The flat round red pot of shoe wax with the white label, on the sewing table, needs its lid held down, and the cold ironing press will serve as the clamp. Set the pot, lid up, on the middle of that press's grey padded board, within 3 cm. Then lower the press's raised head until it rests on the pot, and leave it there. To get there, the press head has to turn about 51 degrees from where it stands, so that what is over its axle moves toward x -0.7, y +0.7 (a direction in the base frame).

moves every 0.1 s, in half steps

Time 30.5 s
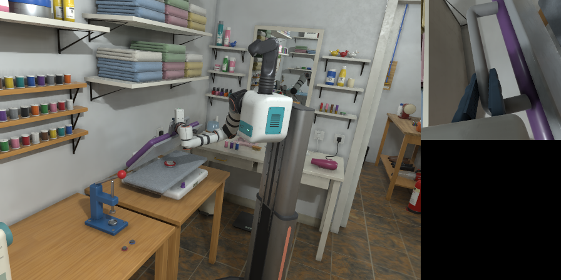C518 R459610651462504592505600497022e537607633

R555556476512502523500
R551558478511502522500
R547560481511502522500
R545564481511504522500
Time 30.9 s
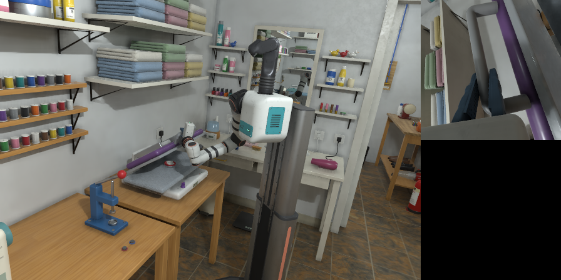C518 R470623647462488592484599506022e549615623

R542568482511504522500
R537568484511502522500
R531566485509502521500
R525560491508504518500
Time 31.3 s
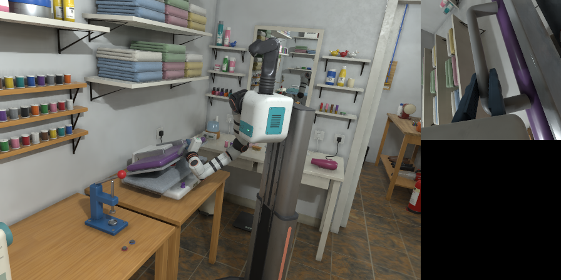C518 R478637643466473590465593514022e552619613

R520554493507504516500
R515546494505502512500
R511538497504502509500
R508532498503502506500
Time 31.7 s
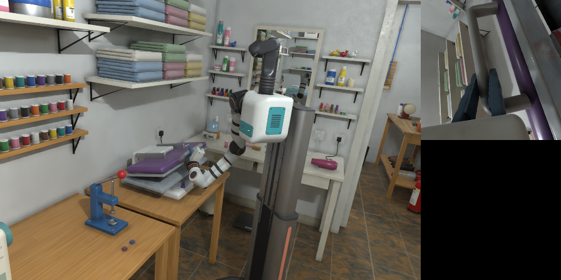C518 R481645642470465589455587519022e547622607

R505526498503504504500
R504522500501504503500
R504518500501502503500
R502512501
